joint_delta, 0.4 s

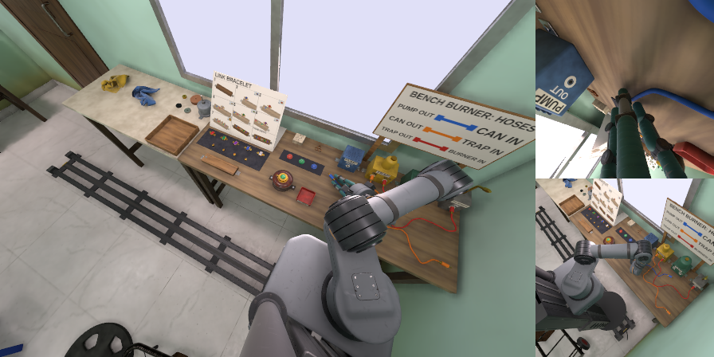R joints -31 69 85 112 -56 -68 88, 556 105 22, 55 61 -57, -39 -42 -82, 28. Torso joints 858. Base. Head 28 62. Camera -3 199 873, 42 22 -88, 47 -88 0

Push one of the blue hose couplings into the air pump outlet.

R512498481517478506499516 B500500500 E501500
